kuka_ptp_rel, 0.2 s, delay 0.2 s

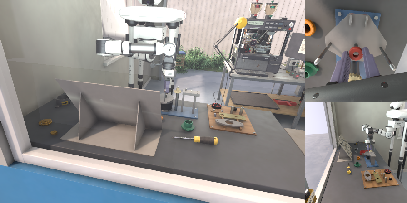R joints 33 101 -79 127 -75 92 -14, 555 200 130, 0 0 -100, -94 -33 0, 25. Torso joints 625. Base. Camera 1536 324 517, -89 -18 -43, -22 97 4

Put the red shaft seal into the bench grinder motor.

PTP_REL {A1 -0.18, A2 -0.21, A3 -0.54, A4 0.11, A5 -0.49, A6 -0.31, A7 0.17}
GRIP(8.6)
